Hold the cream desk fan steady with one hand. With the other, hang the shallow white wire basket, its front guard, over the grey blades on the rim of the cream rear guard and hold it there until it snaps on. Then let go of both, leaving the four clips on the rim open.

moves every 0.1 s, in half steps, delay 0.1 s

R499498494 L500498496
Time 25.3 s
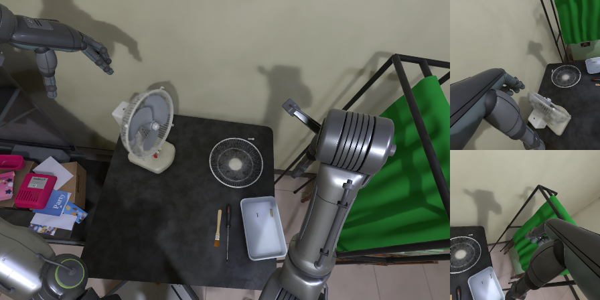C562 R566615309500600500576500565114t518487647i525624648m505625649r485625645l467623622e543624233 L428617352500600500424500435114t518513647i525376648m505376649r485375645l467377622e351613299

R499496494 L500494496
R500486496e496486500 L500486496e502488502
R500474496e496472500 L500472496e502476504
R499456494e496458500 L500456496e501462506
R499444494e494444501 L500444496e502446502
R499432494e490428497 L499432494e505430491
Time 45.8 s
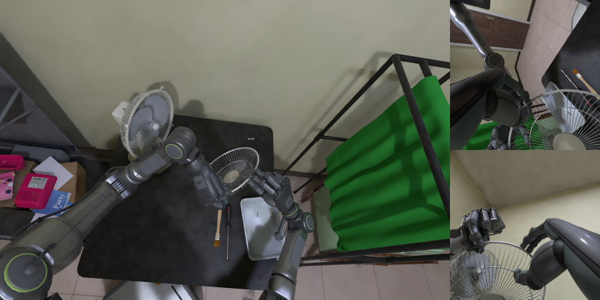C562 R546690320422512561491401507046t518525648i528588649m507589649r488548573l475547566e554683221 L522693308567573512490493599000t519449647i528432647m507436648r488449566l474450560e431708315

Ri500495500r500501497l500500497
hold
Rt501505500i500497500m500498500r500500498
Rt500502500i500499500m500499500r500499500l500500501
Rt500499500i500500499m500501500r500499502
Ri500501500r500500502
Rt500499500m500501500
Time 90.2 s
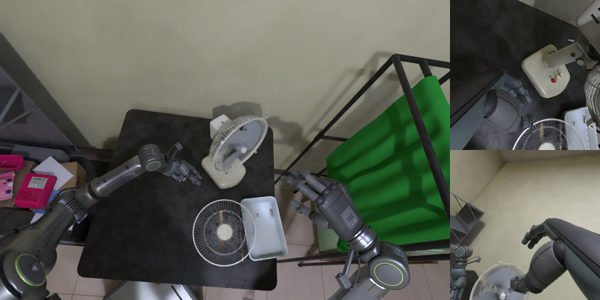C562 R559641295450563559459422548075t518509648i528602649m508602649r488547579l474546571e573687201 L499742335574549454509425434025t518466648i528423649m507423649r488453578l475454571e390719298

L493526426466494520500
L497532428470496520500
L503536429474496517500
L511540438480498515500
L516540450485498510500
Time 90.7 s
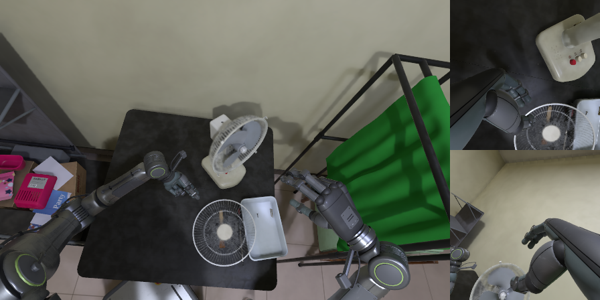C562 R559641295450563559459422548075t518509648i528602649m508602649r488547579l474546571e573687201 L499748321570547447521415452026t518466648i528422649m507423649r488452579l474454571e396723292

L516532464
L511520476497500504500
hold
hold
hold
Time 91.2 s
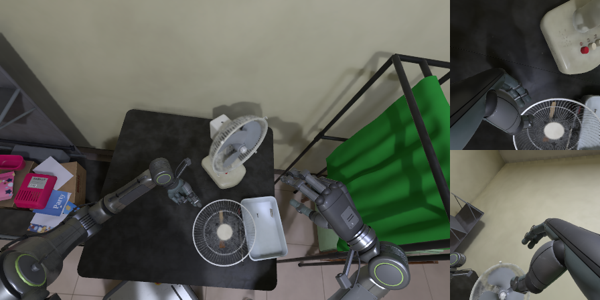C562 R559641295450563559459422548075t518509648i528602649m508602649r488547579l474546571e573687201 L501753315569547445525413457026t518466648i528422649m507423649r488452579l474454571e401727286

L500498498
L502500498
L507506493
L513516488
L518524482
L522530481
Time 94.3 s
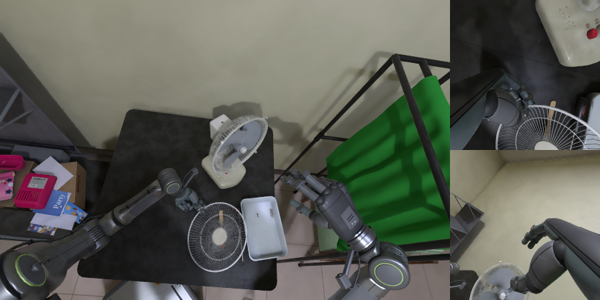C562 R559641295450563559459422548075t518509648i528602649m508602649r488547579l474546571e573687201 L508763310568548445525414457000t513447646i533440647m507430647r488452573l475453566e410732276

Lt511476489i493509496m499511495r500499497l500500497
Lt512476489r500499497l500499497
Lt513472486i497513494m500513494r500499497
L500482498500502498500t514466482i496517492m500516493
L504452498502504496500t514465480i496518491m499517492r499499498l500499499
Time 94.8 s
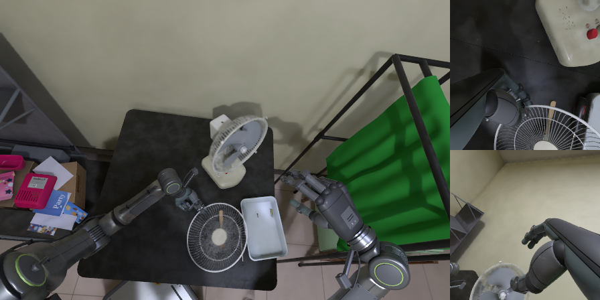C562 R559641295450563559459422548075t518509648i528602649m508602649r488547579l474546571e573687201 L508763310568548445526414456000t514447646i528438648m507430647r489451568l474452562e410732276

L507424495507512491500r499498499
L511408489514520484500l500499499
L512408482520528479500t514464480r500498499
L513414478523532477500
L513422476525536475500
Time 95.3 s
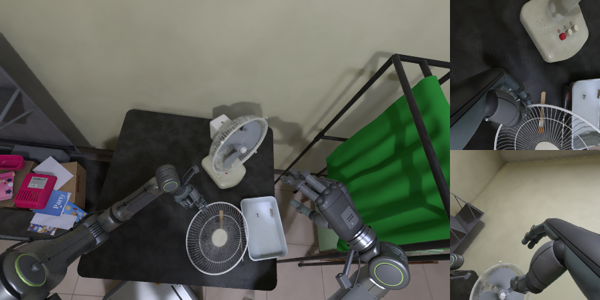C562 R559641295450563559459422548075t518509648i528602649m508602649r488547579l474546571e573687201 L509749308566548442514416447000t514448646i529438648m505431647r488449567l474450560e409731280

L513430474525536475500
L513436474525536475500
L511440474527536475500
L511442476529534474500t515464480i494519491m501516492
L511446476529534474500
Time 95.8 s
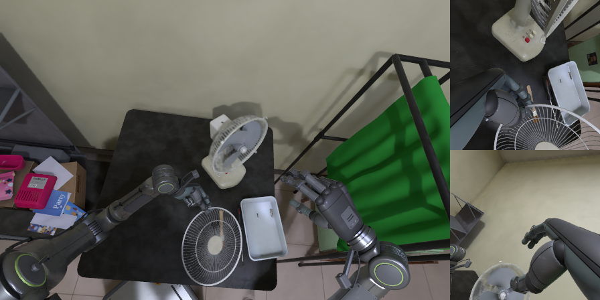C562 R559641295450563559459422548075t518509648i528602649m508602649r488547579l474546571e573687201 L511736303558549435486428432000t515448646i529438648m505431647r488449567l474450560e409730281

L511446476529534474500
L509448477529534474500
L510448479531532474500
L512448480531530474500
L512448480531530474500
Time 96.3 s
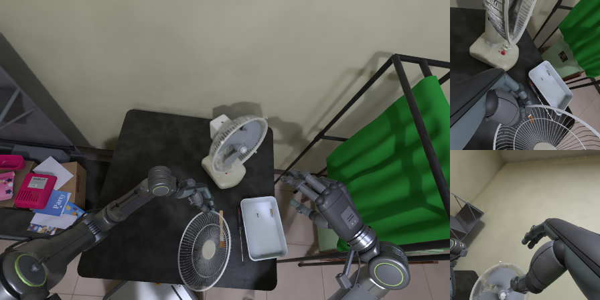C562 R559641295450563559459422548075t518509648i528602649m508602649r488547579l474546571e573687201 L513726299552554434458448425000t515448646i529438648m508431647r488449567l474450560e409730282

L514446480531530474500
L514444482533528474500t516464480i495519490
L514442484533528474500
L516438486533528474500
L518436486533528472500
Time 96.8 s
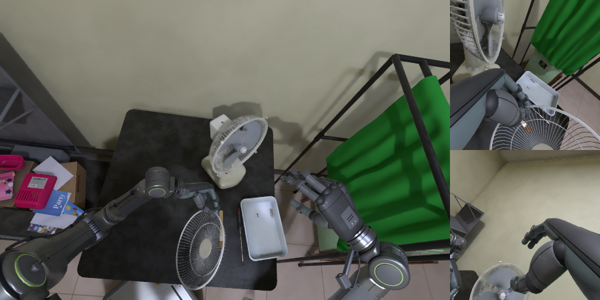C562 R559641295450563559459422548075t518509648i528602649m508602649r488547579l474546571e573687201 L516716297549561437436475427000t515448646i523437648m507432646r488449567l474450560e409729283

L521432487533528472500i501519491
L523428491533526472500
L527424493531526472500i498520490
L530422494531528472500i491520490
L532420498531530472500
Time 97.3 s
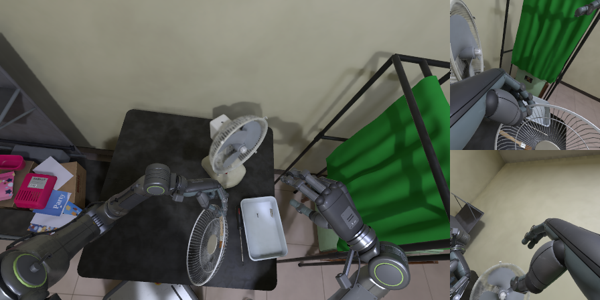C562 R559641295450563559459422548075t518509648i528602649m508602649r488547579l474546571e573687201 L521703295549565443422505438000t520449647i533439648m508432646r488449567l474450560e412727289

L536420500531530472500
L539420505531530474500
L541422507529532474500
L542426511529534476500
L542432515530534478500
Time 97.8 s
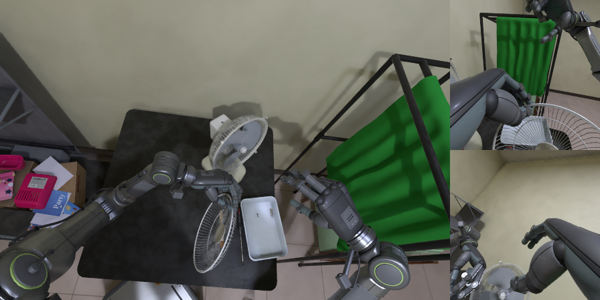C562 R559641295450563559459422548075t518509648i528602649m508602649r488547579l474546571e573687201 L528688296549569447414531460000t519449647i530438648m507432646r488449567l474450560e420721300

L541438519532534480500
L539444521532534480500
L539448521532534480500
L537452524532534480500
L535456524532534480500
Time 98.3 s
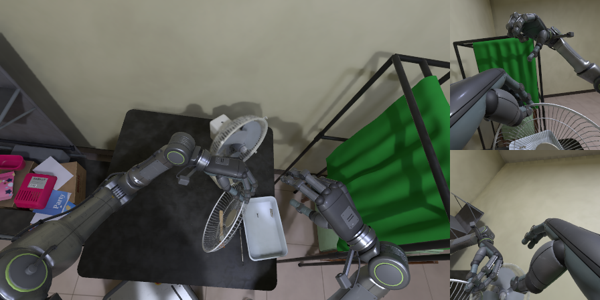C562 R559641295450563559459422548075t518509648i528602649m508602649r488547579l474546571e573687201 L536677301547574451413549490000t519449647i530437648m507433646r488449567l474450560e430712311

L533458524532534480500i493522488m499514493
L531458524532532478500
L529458527531532476500
L528460529531532474500
L526460529529532472500
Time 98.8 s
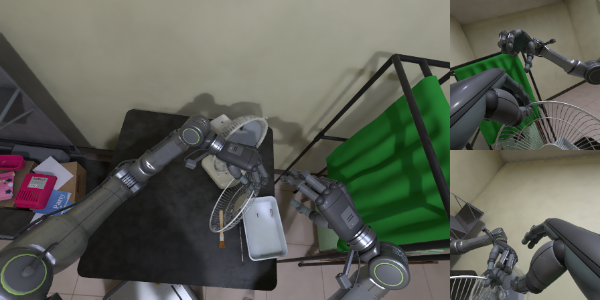C562 R559641295450563559459422548075t518509648i528602649m508602649r488547579l474546571e573687201 L543669307547577457423559522000t519449647i527436649m507434646r488449567l474450560e440702319

L524462531529530470500m499511494
L522462534527530471500
L516464536526528469500
L511468539524526469500
L501478542521522471500
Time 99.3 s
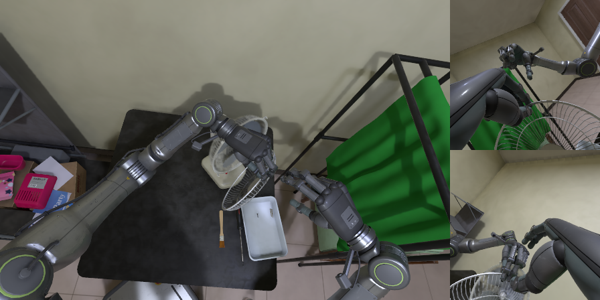C562 R559641295450563559459422548075t518509648i528602649m508602649r488547579l474546571e573687201 L548662314554575461443566548000t519449647i527436649m507434646r488449567l474450560e447693324

L490492548515516476500t511464480
L485500542510510483500
hold
L493500511
hold
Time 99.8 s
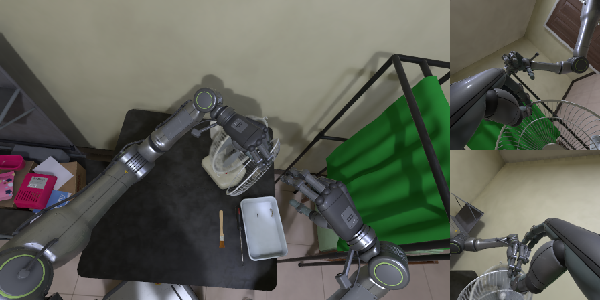C562 R559641295450563559459422548075t518509648i528602649m508602649r488547579l474546571e573687201 L547661323560570462457569559000t519449647i527436649m507434646r488449567l474450560e446688328

hold
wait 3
L498498496502500500500t510465481m500510495
L497498494
hold
hold
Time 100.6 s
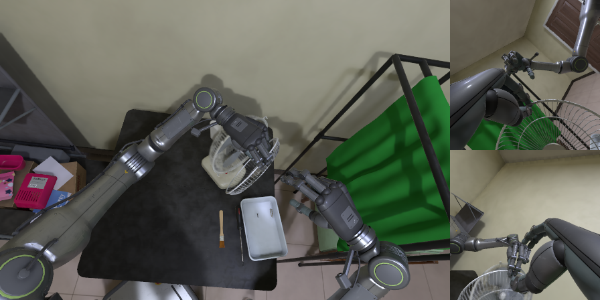C562 R559641295450563559459422548075t518509648i528602649m508602649r488547579l474546571e573687201 L546661323560570462457568559000t519449647i527436649m507434646r488449567l474450560e446688329

hold
R503508512500500504500t500502500i500497501m500498500 L500500498502504498500
R509518527499500508500t500504500 L498502498506510497500
R514530547499500512500t501518499i499490500m500492499r500501498l501501498 L498504500507514495500
R517538558500500514500t500502500i500498500m500498500r500501500l501500500 L496506502509516495500
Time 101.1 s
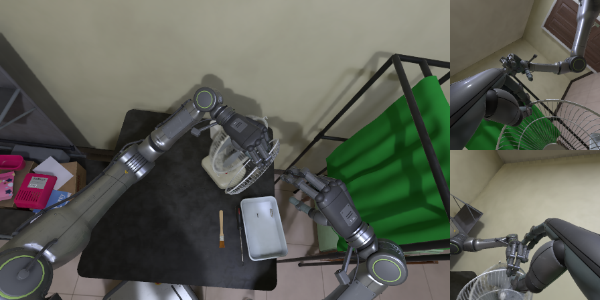C562 R560643298448562559461421548070t518512648i528600650m508600649r488548579l474546571e572687202 L546662323560570461460568561000t519449647i527436649m508434646r488449567l474450560e446688329

R520544566500500514500t500510499i500494499m500494499r500500499l501500500 L497508504511518493500t509465481
R523548572498502516500t499492500i500504500m500502501r500500501l500500501 L494506503511520493500
R523548574498502516500i500503500 L494506503513520492500
R521548574498502518500 L496508502513520494500
R521546570498502516500 L496508502511520495500
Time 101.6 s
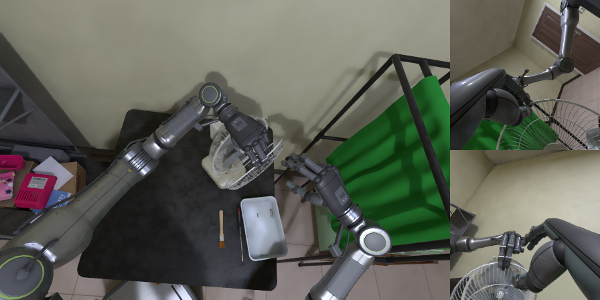C562 R564652312441556558470418549066t517514648i528598649m508598649r488548578l475546571e569685208 L545664324558570459471565570000t519449647i527436649m508434646r488449567l474450560e450685329

R520542564500502514500 L496506500511520495500
R517536556499502512500 L496504500509516495500
R513530545499502510500 L496504500507514495500
R510520529 L498502498506508497500
Lt508465481
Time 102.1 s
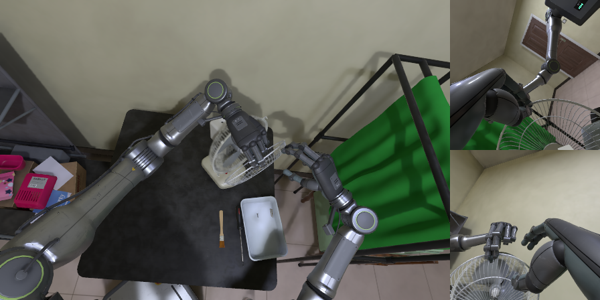C562 R567660325436551557478416550068t517513648i528599649m508598649r488548578l475547571e567678214 L545666325556571457482561577000t519449647i527436649m508435646r488449567l474450560e454682329

hold
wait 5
R497496494
hold
Lt507466482m499509495
hold
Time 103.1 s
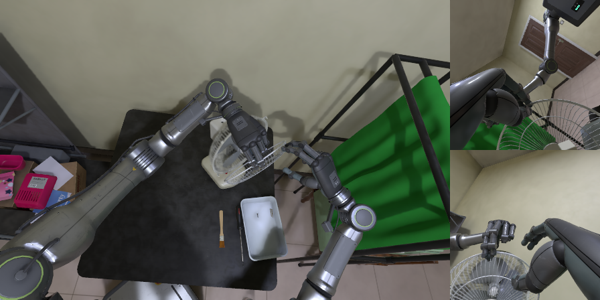C562 R568660326436550558479416550068t517513648i528599649m508598649r488548578l475547571e567676216 L545666325555571457483560578000t519449647i527436649m508435646r488449567l474450560e455682329

hold
L498498498502500498500
L496500502
L493500507502500496500
L491500509
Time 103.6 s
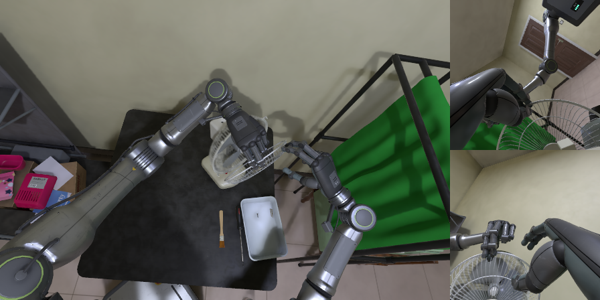C562 R568660326436550558479416550068t517513648i528599649m508598649r488548578l475547571e567676216 L545666325556571457483560578000t519449647i527436649m507434646r488449567l474450560e454682329

L491500509
L491500509
L491500509
L489500507
L489500507502500500500
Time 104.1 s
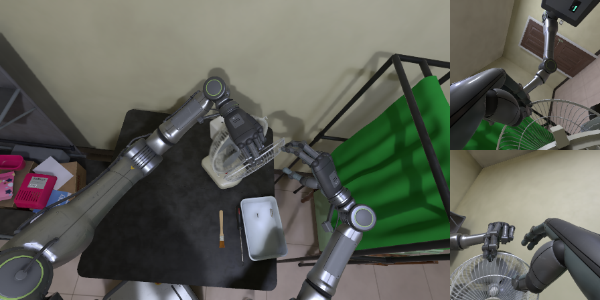C562 R568660326436550558479416550068t517513648i528599649m508598649r488548578l475547571e567676216 L543667328557570457484560578000t519449647i527436649m507434646r488449567l474450560e453681330

L491502507
L491502507
L493504505
L494504503
L496504500
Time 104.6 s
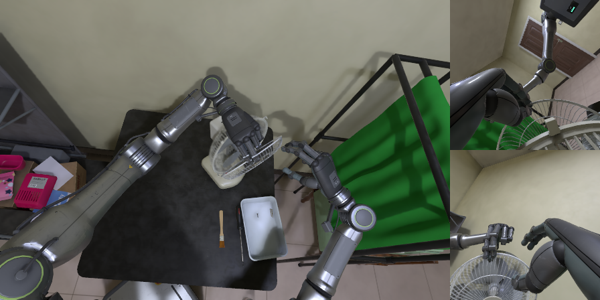C562 R568660326436550558479416550068t517513648i528599649m508598649r488548578l475547571e567676216 L541668330557571457484560578000t519449647i527436649m507434646r488449567l474450560e451681331

L498502498
L498502498t506466482
L500502496
L500502496
L500502496
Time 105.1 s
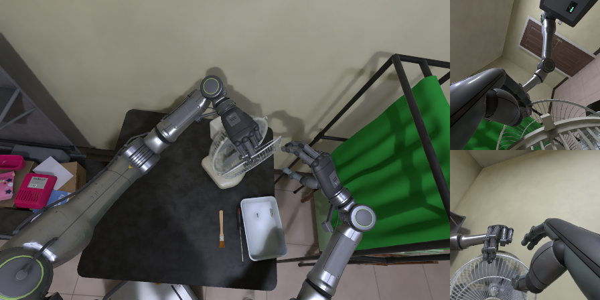C562 R568660326436550558479416550068t517513648i528599649m508598649r488548578l475547571e567676216 L541669330557571457484560578000t518448647i527436649m507434646r488449567l474450560e451681331

L500502496
L500502496
L500502496
L500502496
L500502496
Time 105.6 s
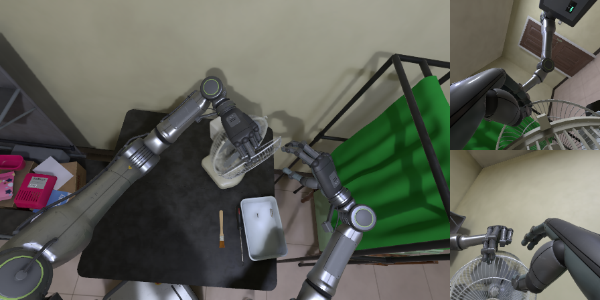C562 R568660326436550558479416550068t517513648i528599649m508598649r488548578l475547571e567676216 L541670330557571457484560579000t518448647i527436649m507434646r488449567l474450560e451682331

hold
L500496498
Lt506467483i495525487
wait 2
Li494523488
hold
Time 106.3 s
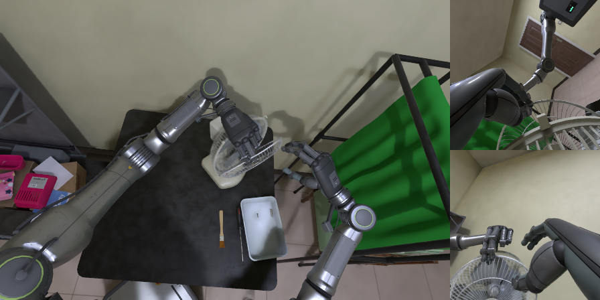C562 R568660326436550558479416550068t517513648i528599649m508598649r488548578l475547571e567676216 L541670330557571458484560578000t519448647i529436648m508434646r488449567l474450560e451682331

R498500496 L500498496
R490504501502502498500
R481510506503504496500
R473516511505504495500
R469520514505506493500
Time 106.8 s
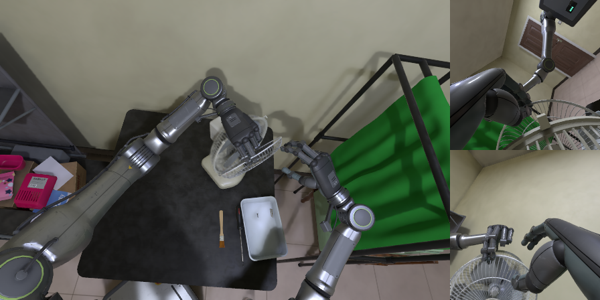C562 R567661327437551559478416550068t517513648i528599649m508598649r488548578l475547571e566677216 L541670330557571458484560579000t518448647i528436648m507434646r488449567l474450560e451682331

R468522516507506493500
R466524516507506493500
R466524518507506493500
R468520518 Li495524487
R470516520503504496500
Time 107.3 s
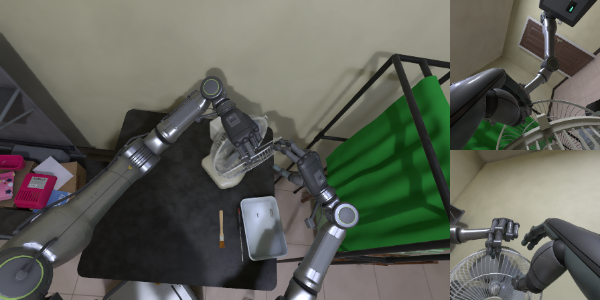C562 R561666331441551563477415547068t517513648i528599649m508598649r488548578l475547571e560682217 L541670330557571458484560579000t518448647i528436648m507434646r488449567l474450560e451682331

R476512519
R482508516502502498500
R485504512
hold
Lt504478490i497517492m499506497
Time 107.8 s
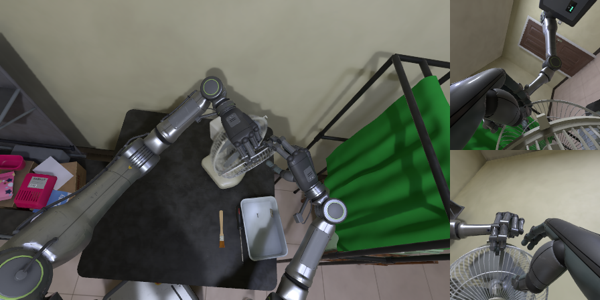C562 R556669335444551565476414546068t517513648i528599649m508598649r488548578l475547571e557683219 L541670330557571458484560579000t518448647i527436648m507434646r488449567l474450560e451682331

Lt501495498i500504498m500501499
Lt500501500i500499500m500499500
hold
Lt500501500i499500500m500499500
Li500499500
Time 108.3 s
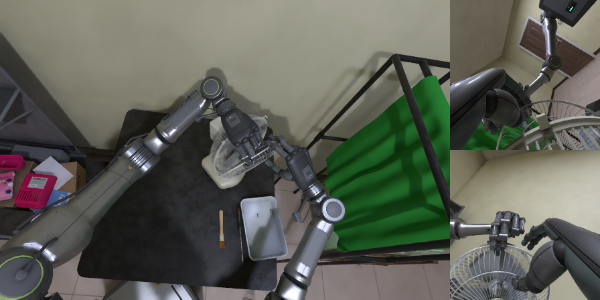C562 R556669336444551565475414546068t517513648i528599649m508598649r488548578l475547571e556683219 L541670330557571458484560579000t518451647i527434649m507432647r488449567l474450560e451682331

Lt500503500i500497500m500497500
Lt501511500i500491500m500491501r500502503l501502504
Lt500513500i501491500m500490501r500503505l500502504
Lt500510501i501494501m500492502r500503508l501502507
Lm500497502r500500505
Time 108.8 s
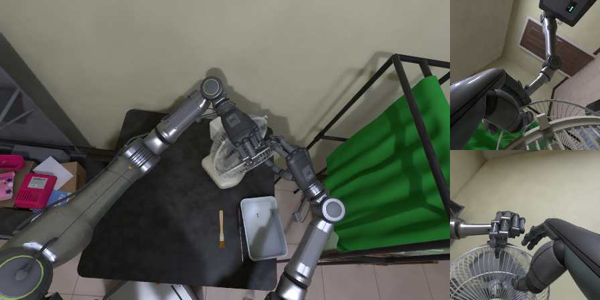C562 R556669336444551565475414546068t517512648i528599649m508598649r488548578l475547571e556683219 L541670330557571458484560579020t518462647i527425649m507423648r488451570l474452564e451682331

Rt501501500 Lm500500501r500500504l501500503
Lm500502500r500500502l500500502
Lm500503500r500501504l500500502
Lr500500502l500500502
Lr500500502l500500502
Lr500500501
Ll501501501
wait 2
Rt500500501 L492490501
L485480508
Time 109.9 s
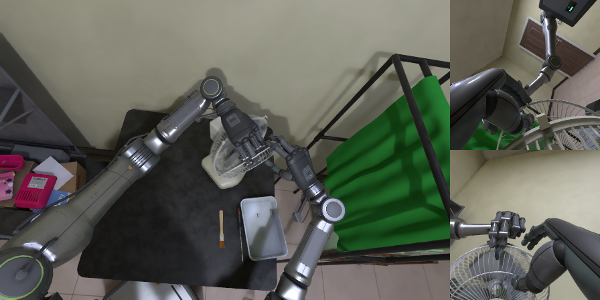C562 R556669336444551565475414546068t518513648i528599649m508598649r488548578l475547571e556683219 L541670330557571458484560579022t518464648i528424650m507424649r488452579l475454571e451682331

L474464517
Rt500501500 L467454524498498500500
L459444529495492505500
L458438533489484509500t500501500i500499500m500499500
L461440531483476512500t500505500i500495500m500495500
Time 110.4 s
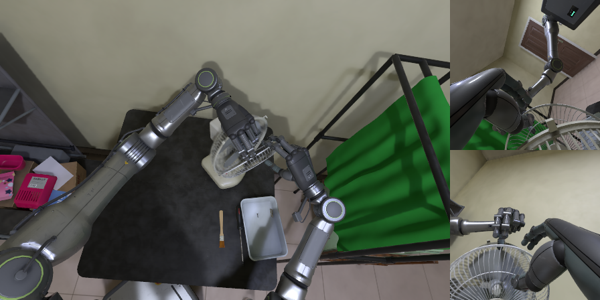C562 R556669336444551565475414546068t518513649i528599649m508598649r488548578l475547571e556683219 L536664334557571458483560578022t518464648i528424650m507424649r488452579l475454571e447678334

L467448528480468515500t500508500i500492500m500492500
Rt500500499 L473458523474464515500t500511500i500489500m500490500
L477466523472462516500t500511500i500489500m500489500
L479472523470462516500t500512500i500489500m500489500
Rt500501500 L481476523469462514500t500512500i500489500m500489500
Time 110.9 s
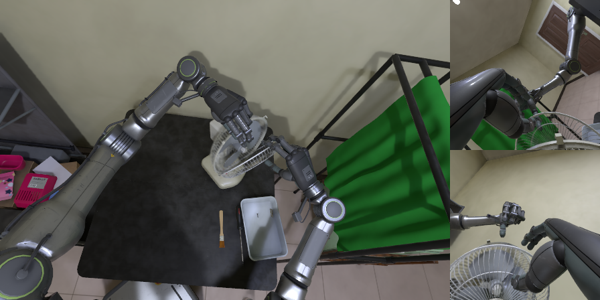C562 R556669336444551565475414546068t518513648i528599649m508598649r488548578l475547571e556683219 L530654341558570459462568563044t517475648i528413650m507413649r488452579l475454571e435675339

L479480525467462512500t500510500i500491500m500491500
L477484529467462512500
L474488533467462510500
L472494538467462510500
L467500546469462508500
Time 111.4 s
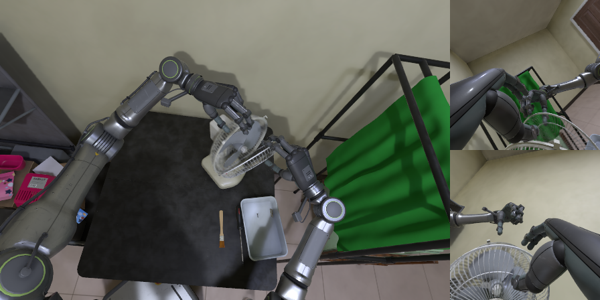C562 R556669336444551565475414546068t518513648i528599649m508598649r488548578l475547571e556683219 L526650347562567460442574534069t517488648i528401650m507401649r488452579l475454571e420676340

L462506553469462508500
L455514562471460508500
L452522568471460510500
L447532575473460511500
L445542579473458511500
